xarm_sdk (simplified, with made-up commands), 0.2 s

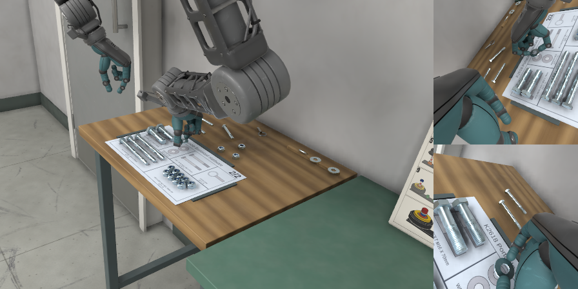R 284 39 20, -1 0 -100, 85 52 -1, 13, tips 17 26 107, 17 66 108, 7 44 67, -10 42 60. L 182 246 129, -8 5 -100, -84 54 10, 4, tips 15 -33 124, 16 -61 126, 6 -44 74, -10 -40 66. Base. Camera -296 -847 568, 55 70 -46, 80 -59 5
right.set_servo_cartesian([284.5, 38.8, 20.1, -179.7, -0.1, 121.6])
right.set_gripper_position(117)
right.move_thumb(17.1, 26.4, 106.6)
right.move_index(17.3, 65.6, 108.0)
right.move_middle(6.6, 43.6, 67.4)
right.move_ring(-9.8, 41.5, 59.9)
left.set_servo_cartesian([182.1, 246.4, 128.7, 174.5, 0.1, -122.7])
left.set_gripper_position(40)
left.move_thumb(15.1, -33.0, 124.2)
left.move_index(15.7, -61.0, 125.5)
left.move_middle(6.2, -43.9, 74.1)
left.move_ring(-9.8, -39.9, 65.7)
base.move(0.0, 0.0, 0.0)

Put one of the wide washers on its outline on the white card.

right.set_servo_cartesian([285.6, 37.9, 11.1, -179.7, -0.2, 121.6])
right.set_gripper_position(93)
right.move_thumb(17.0, 27.5, 105.7)
right.move_index(17.7, 62.6, 106.9)
right.move_middle(6.6, 43.6, 67.3)
right.move_ring(-9.7, 41.3, 59.1)
left.set_servo_cartesian([182.0, 246.5, 128.8, 174.5, 0.1, -122.7])
left.move_thumb(15.3, -33.2, 124.3)
left.move_index(15.6, -60.2, 125.5)
left.move_middle(6.1, -44.0, 74.1)
left.move_ring(-9.9, -40.5, 65.1)
base.move(0.0, -0.1, 0.0)
